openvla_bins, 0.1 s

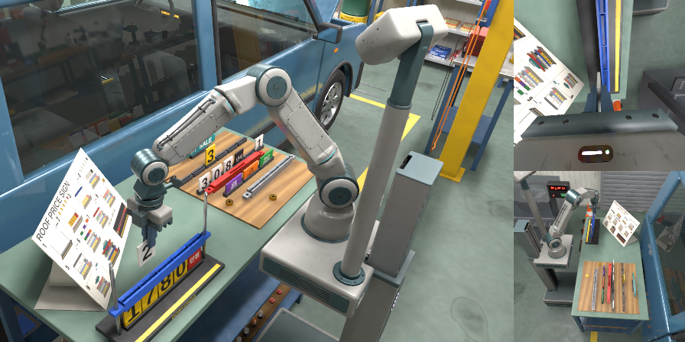R -276 181 1162, -12 85 51, 84 37 -40, 5. Base. Camera 1905, 9 -82 -56

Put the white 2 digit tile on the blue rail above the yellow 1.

121 141 118 128 128 128 0 128 128 128
